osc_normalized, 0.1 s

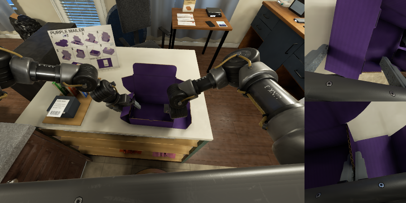R 517 -150 33, 56 -9 -82, -14 -99 1, 3. L 487 102 100, 15 -38 -91, -11 -92 37, 110. Base. Camera 117 -2 681, 58 -3 -82, -6 -100 0

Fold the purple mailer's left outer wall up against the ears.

[0.000, 0.000, 0.000, 0.000, 0.000, 0.000, 0.92, 0.028, -0.048, 0.019, -0.075, -0.045, 0.021, -1.00, 0.000, 0.000, 0.000]
